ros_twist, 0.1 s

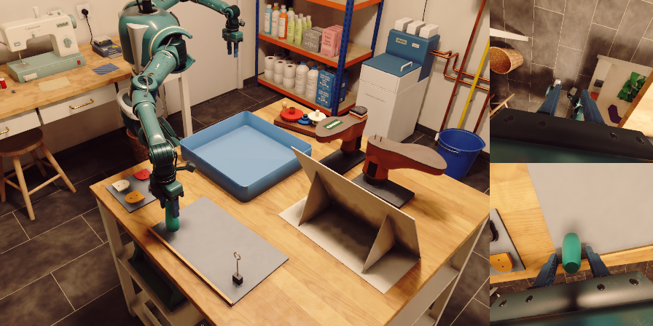R -193 -759 90, 0 0 -100, 28 -96 0, 53. L 472 121 162, 0 1 -100, 24 -97 -1, 38. Base. Camera -432 -1718 985, 37 71 -60, 88 -47 0

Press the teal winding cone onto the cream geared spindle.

right_twist: {linear: {x: 0.000, y: 0.000, z: 0.000}, angular: {x: 0.00, y: 0.00, z: 0.00}}
right_gripper: {position: 0.013}
left_twist: {linear: {x: 0.000, y: 0.000, z: 0.000}, angular: {x: 0.00, y: 0.00, z: 0.00}}
left_gripper: {position: 0.038}
cmd_vel: {linear: {x: 0.000, y: 0.000}, angular: {z: 0.00}}
